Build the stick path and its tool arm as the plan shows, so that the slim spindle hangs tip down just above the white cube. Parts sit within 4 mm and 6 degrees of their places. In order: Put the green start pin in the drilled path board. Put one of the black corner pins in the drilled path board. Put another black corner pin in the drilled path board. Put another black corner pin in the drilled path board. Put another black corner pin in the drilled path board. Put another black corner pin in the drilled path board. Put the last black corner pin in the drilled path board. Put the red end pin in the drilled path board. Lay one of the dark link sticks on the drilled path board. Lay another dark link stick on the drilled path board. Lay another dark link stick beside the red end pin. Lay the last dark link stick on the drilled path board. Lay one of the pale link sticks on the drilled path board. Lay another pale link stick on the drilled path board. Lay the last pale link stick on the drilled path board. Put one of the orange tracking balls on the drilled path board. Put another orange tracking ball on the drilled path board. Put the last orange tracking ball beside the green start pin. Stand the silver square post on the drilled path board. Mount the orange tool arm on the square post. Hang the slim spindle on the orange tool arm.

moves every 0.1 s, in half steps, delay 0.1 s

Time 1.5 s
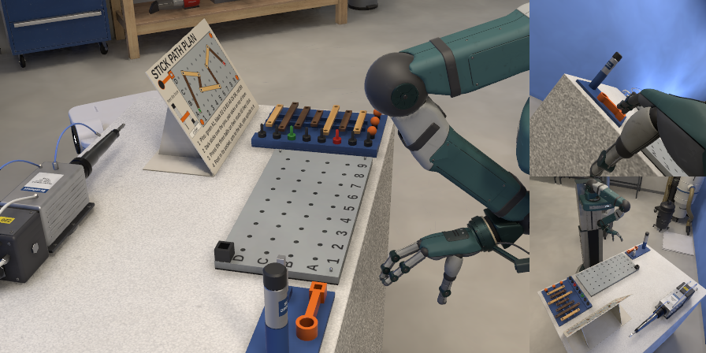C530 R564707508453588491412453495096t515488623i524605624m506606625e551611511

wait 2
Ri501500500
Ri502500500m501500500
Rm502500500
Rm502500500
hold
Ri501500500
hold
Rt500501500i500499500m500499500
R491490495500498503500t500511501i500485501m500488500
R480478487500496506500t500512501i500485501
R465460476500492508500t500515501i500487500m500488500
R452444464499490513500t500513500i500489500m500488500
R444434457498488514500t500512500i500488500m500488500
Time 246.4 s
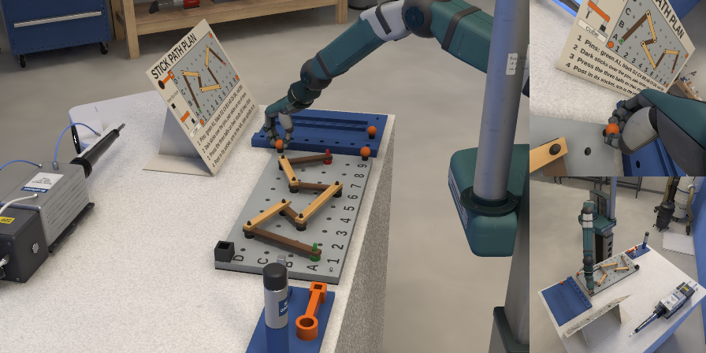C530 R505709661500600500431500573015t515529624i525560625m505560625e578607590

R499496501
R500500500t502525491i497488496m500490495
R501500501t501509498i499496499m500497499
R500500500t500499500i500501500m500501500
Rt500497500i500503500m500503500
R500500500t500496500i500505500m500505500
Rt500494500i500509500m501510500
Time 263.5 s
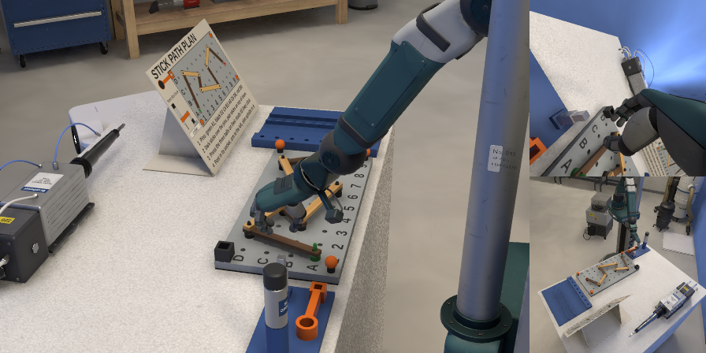C530 R505686527507592540401500517028t515525624i523569625m506568625e575568472

B461501477
B469501483
R500500500 B478501487
B487501492
hold
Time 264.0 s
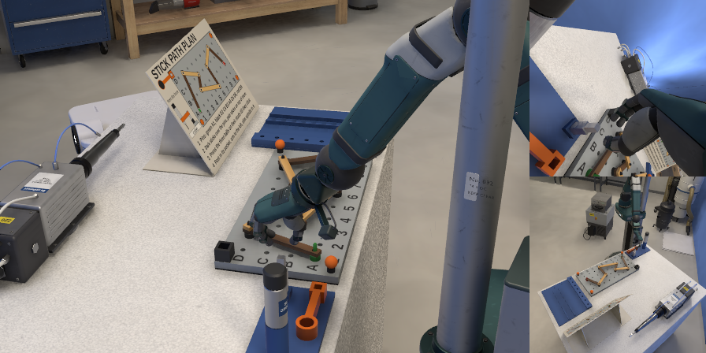C530 R505686519510592539403500525028t515525624i523569625m506568625e570568458

hold
hold
hold
hold
R500512500 B500500500
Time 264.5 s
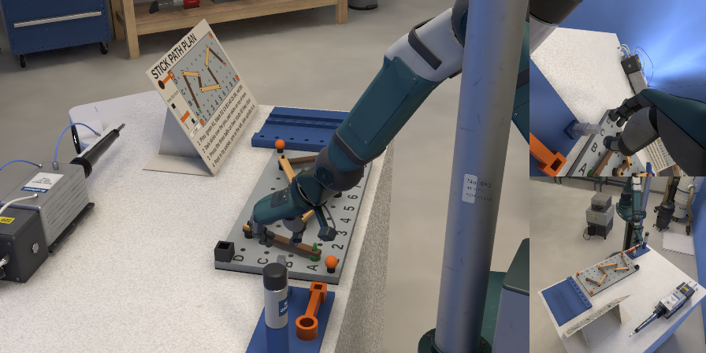C530 R505686518510592539403500525028t515525624i523569625m506568625e569568457

R500522503
R500522503
R499514501
R500510500
R500506500
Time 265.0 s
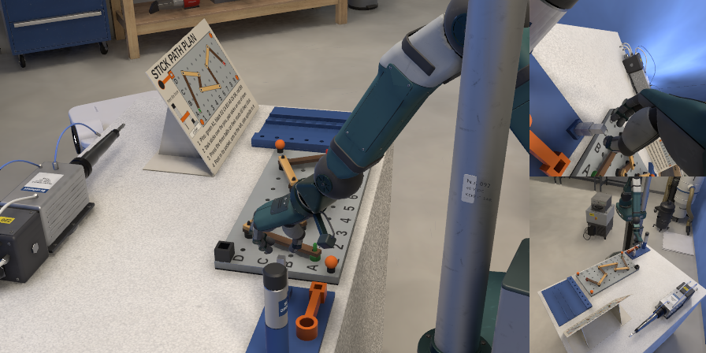C530 R504690519510592539403500525028t515525624i523569625m506568625e567570458

hold
hold
R501500499
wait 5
R499500499
hold
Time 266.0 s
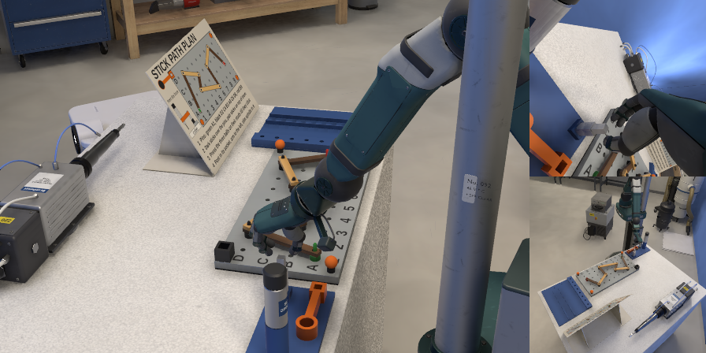C530 R504691519510592539403500525028t515525624i523569625m506568625e567571459

hold
hold
R501520499497502500500
R500538497494506500500
R497546497
R496540499499502501500
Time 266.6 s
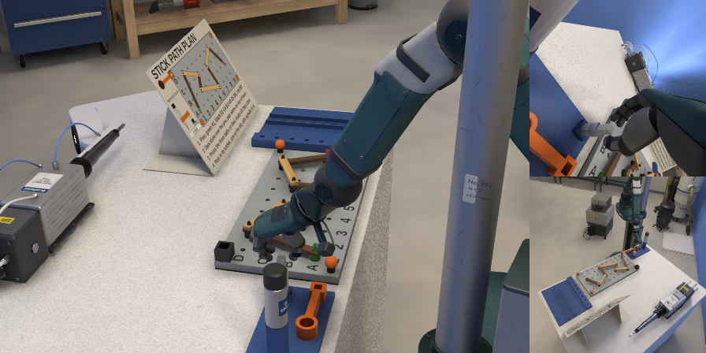C530 R504695518511592537404500527028t515525624i523569625m506568625e565573460

R500536497499502501500
R501532499
R500522500
R500512500
hold
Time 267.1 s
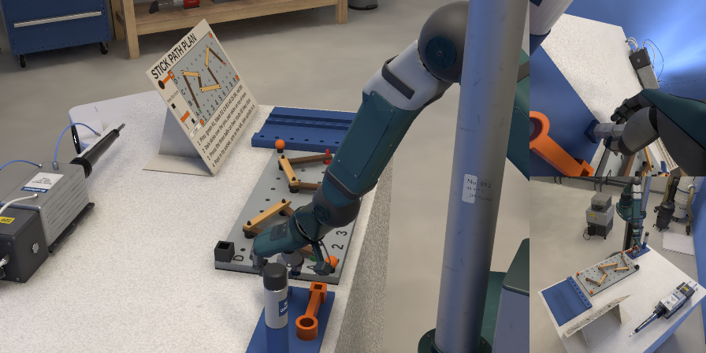C530 R504704518510593535404500528028t515525624i523569625m506568625e561579464

hold
Rt500504500i500496500m500496500
hold
Ri500495500m500496500
Rt500503500i500495500m500496500
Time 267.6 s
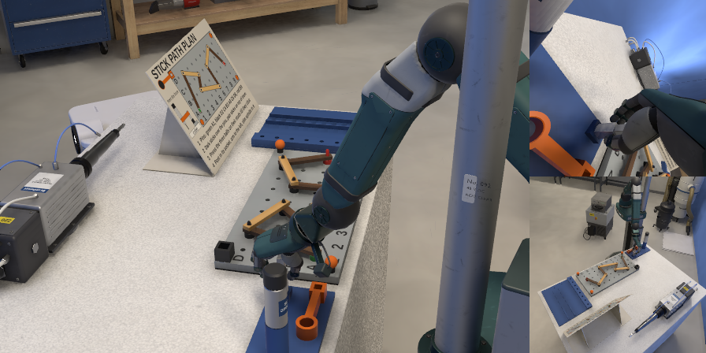C530 R504705518510593535404500528021t515528624i523565625m506565625e561579464

Rt500503500i500495500m500496500
Rt500501500i500495500m500496500
Rt500503499i500498499m500499499
Rt501514496i499495498m500495498
Rt502523492i498491496m499491496
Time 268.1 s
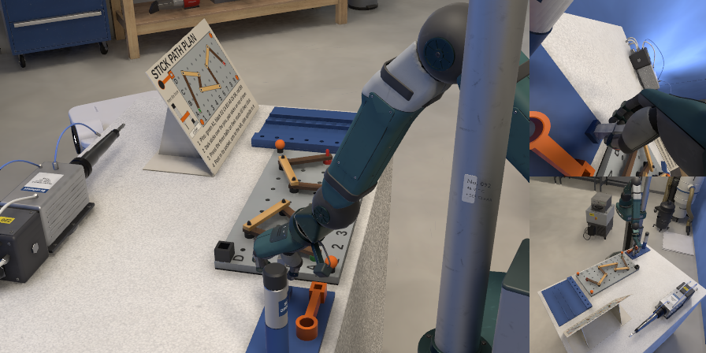C530 R504704518510593535404500528017t515529624i524561626m506562625e561579464

Rt503525491i498489496m499489495
Ri498487496m499488495
hold
hold
hold
R500478500
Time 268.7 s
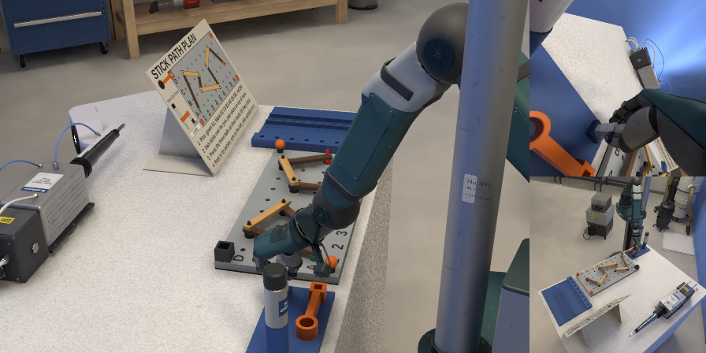C530 R504705518510593535404500528014t515531624i523561625m506561625e561579464

R497454503
R485434516
R467430535501500499500
R447446557
R431468572501498499500
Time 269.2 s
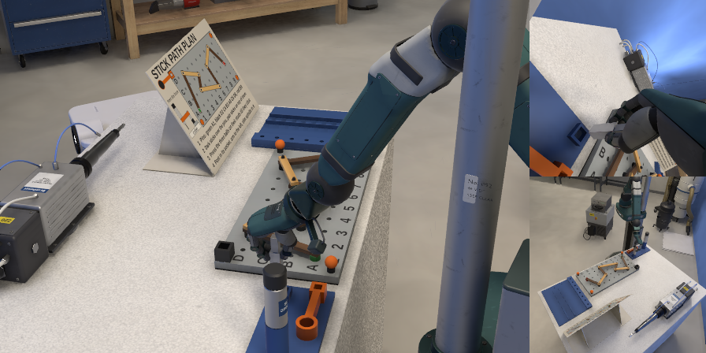C530 R500693521510593535404500528014t515531624i523561625m506561625e564574461

R423486578
R423494578
R431500572503498500500
R442504560
R456512541
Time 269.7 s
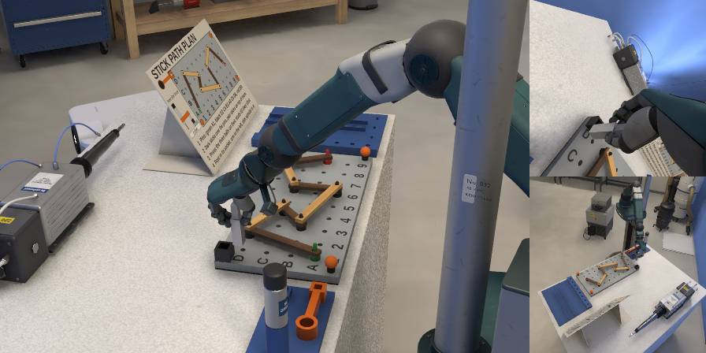C530 R482689541512592536404502527014t515531624i523561625m506561625e557587469

R474518522
R489518509
R497514503
R500510500
R501506499
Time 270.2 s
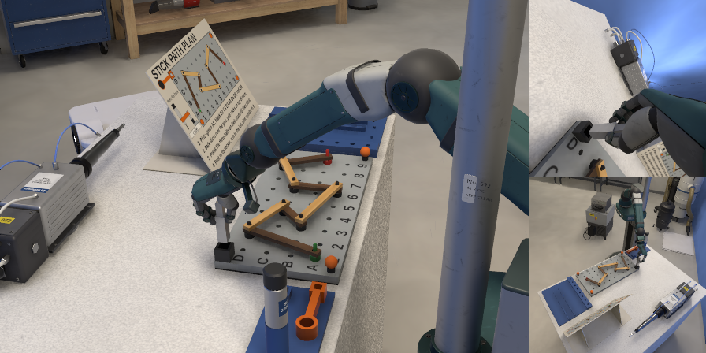C530 R475692547512592537404501527014t515531624i523561625m506561625e553596472

hold
hold
R500500500t501523491i498487495m500489495
hold
R500498500
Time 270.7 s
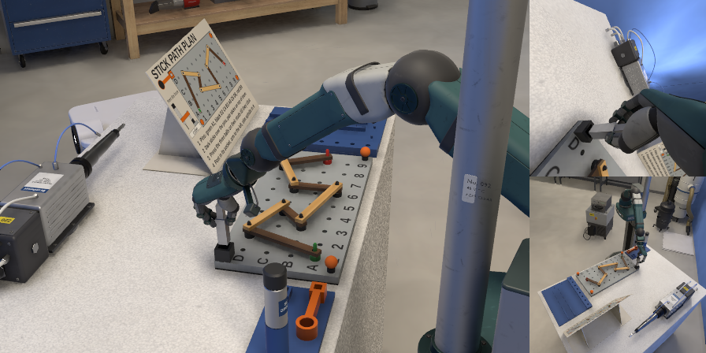C530 R475693547511592537404501527014t515532624i523561625m506561625e553597472

R500488500
R501478499
R501474499
R501478499
R500486500
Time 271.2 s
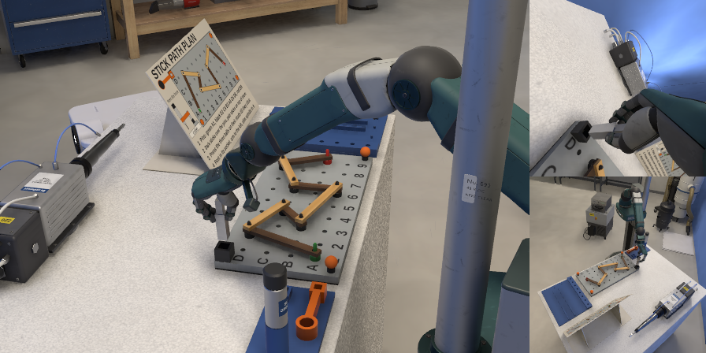C530 R475691547511592537404501527014t515531624i523560625m507561625e554595472

hold
hold
hold
B502500505
B506500518
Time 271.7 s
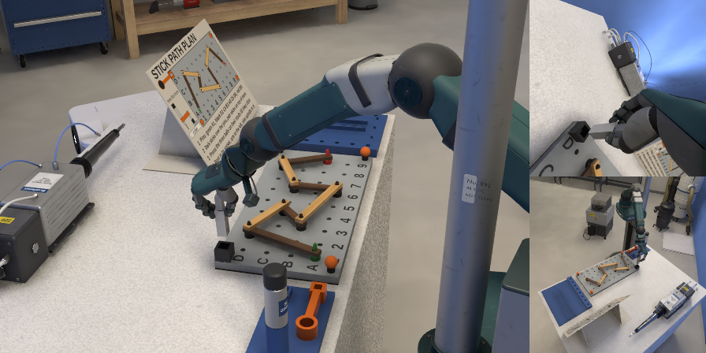C530 R475688547511592537404501527014t515531624i523560625m507561625e554594471

R500500500 B513500536
R499500499 B518501552
B522501562
B522501564
B521501557
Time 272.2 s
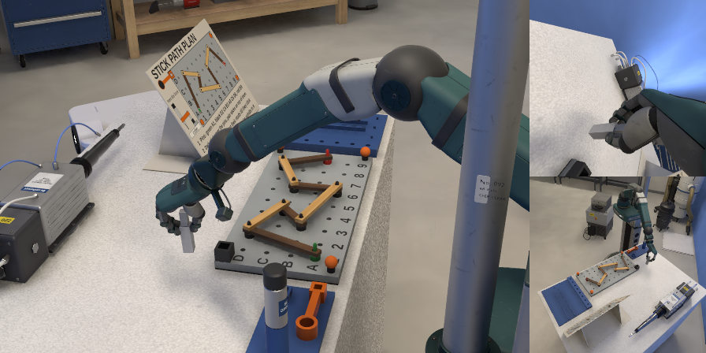C530 R460688534506592538401501513014t515531624i523560625m507561625e549594470

B516501546
B510500528
hold
R503498500t503523491
hold
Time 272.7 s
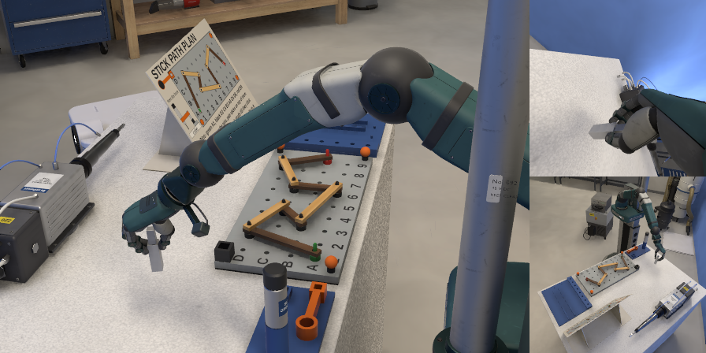C530 R447688520501592539400501499014t515531624i523560625m507561625e543594469

hold
hold
R516498515500504500500
R535498533499508501500
R555498553499514501500
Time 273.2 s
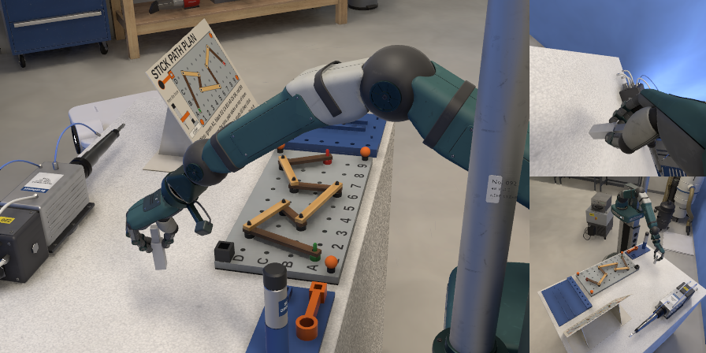C530 R449688522501592539400501501014t515531624i523560625m507561625e544593469

R569500567497518503500
R578500575499520504500
R582500576499520504500
R575498572499520501500
R565502562499518501500
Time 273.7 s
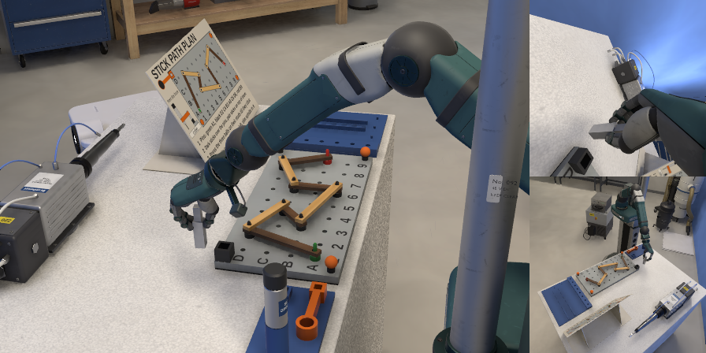C530 R468688540505593537402498518014t515531624i523560625m507561625e552588476

R546512545499512501500
R528518526500506500500
R513520512
R504516504
R501510501
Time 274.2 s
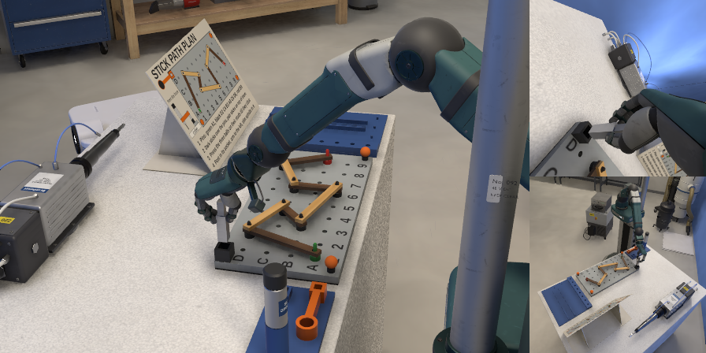C530 R476692548507593536403497525014t515531624i523560625m507561625e555588480

R501506501
hold
hold
hold
R500500497
R498504496
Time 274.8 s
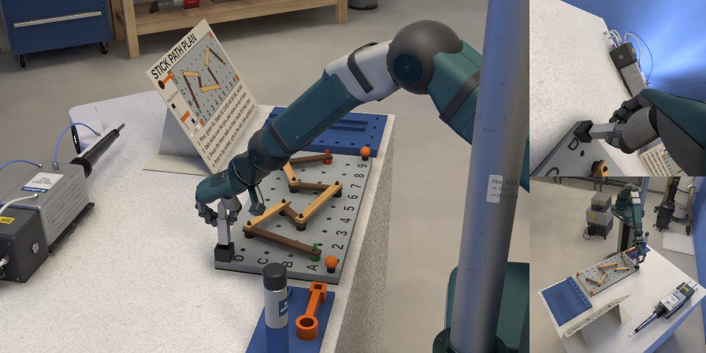C530 R476693548507593536403498525014t515531624i523560625m507561625e555589481

R499508499
R500510500
R500508500
R501508499
R501508499
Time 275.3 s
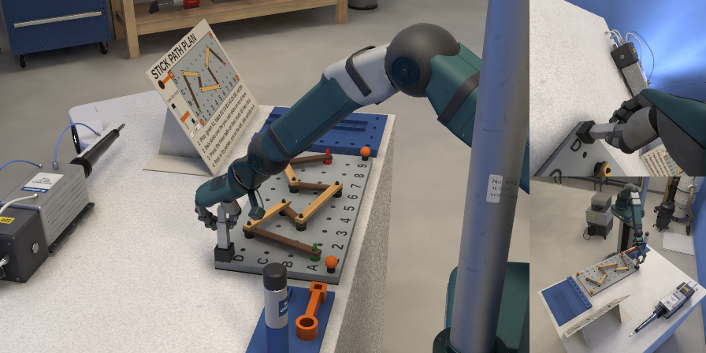C530 R476695548507593536403497525014t515531624i523560625m507561625e554590481

R500508500
R500506500
hold
hold
hold
